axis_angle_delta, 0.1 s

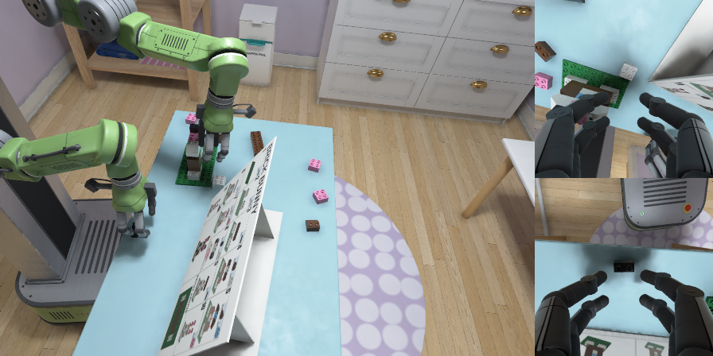R 316 -249 771, 0 0 -100, 8 100 0, 42, tips 18 -29 147, 18 29 147, -18 29 146, -18 -29 146. L 478 -92 852, -19 -3 -98, 19 -98 -1, 39, tips 19 27 146, 18 -27 147, -18 -27 147, -18 27 147. Base. Camera 529 -751 1498, 10 65 -75, 99 -7 7

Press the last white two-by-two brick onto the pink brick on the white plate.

right position: 0.0 0.0 0.0; gripper: 4.2; index: 0.0 0.0 0.0; middle: 0.0 0.0 0.0; ring: 0.0 0.0 0.0
left position: 0.2 -0.2 -3.5; rotation: -0.02 0.02 -1.00 15.5; gripper: 3.8; thumb: 0.0 0.0 0.0; index: 0.0 0.0 0.0; middle: 0.0 0.0 -0.1; ring: 0.0 0.0 -0.1
base: 0.0 0.0 0.0
